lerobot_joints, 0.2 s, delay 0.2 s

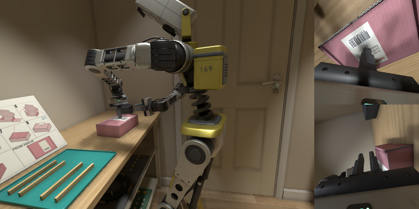R joints 40 30 -97 118 -45 -97 4, 424 -87 923, 99 -9 -12, -12 -3 -99, 16. L joints 92 9 -115 75 99 -67 30, 481 18 882, 1 0 -100, 56 83 0, 0. Torso joints 443. Base. Camera -210 703 1141, 50 -84 -20, -86 -50 -6
{"right_j1.pos": 40.4, "right_j2.pos": 30.1, "right_j3.pos": -96.6, "right_j4.pos": 117.6, "right_j5.pos": -45.2, "right_j6.pos": -97.2, "right_j7.pos": 4.3, "right_grip.pos": 15, "left_j1.pos": 92.4, "left_j2.pos": 8.6, "left_j3.pos": -115.1, "left_j4.pos": 75.3, "left_j5.pos": 98.9, "left_j6.pos": -66.6, "left_j7.pos": 30.5, "left_grip.pos": 0, "t1.pos": 442.8, "forward.pos": 0.0, "left.pos": 0.0, "turn_left.pos": 0.0}

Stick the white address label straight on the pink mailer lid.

{"right_j1.pos": 40.5, "right_j2.pos": 30.0, "right_j3.pos": -96.6, "right_j4.pos": 117.8, "right_j5.pos": -45.2, "right_j6.pos": -97.5, "right_j7.pos": 4.2, "right_grip.pos": 15, "left_j1.pos": 93.3, "left_j2.pos": 9.2, "left_j3.pos": -114.6, "left_j4.pos": 76.8, "left_j5.pos": 99.2, "left_j6.pos": -67.4, "left_j7.pos": 31.1, "left_grip.pos": 0, "t1.pos": 442.2, "forward.pos": 0.0, "left.pos": -0.1, "turn_left.pos": 0.0}
